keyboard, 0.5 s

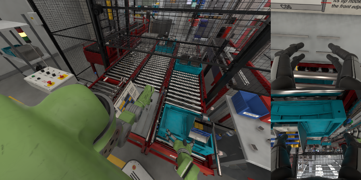R 303 677 200, 31 63 71, -92 0 40, 126, tips 19 -83 142, 18 82 142, -18 83 141, -18 -82 142. L 117 821 548, -1 100 -2, 36 2 93, 66, tips 19 41 146, 18 -41 147, -18 -41 146, -18 41 147. Base. Head 43 46. Camera 894, 0 72 70, 100 0 0

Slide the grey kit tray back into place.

L> d3 f14 s1 e1
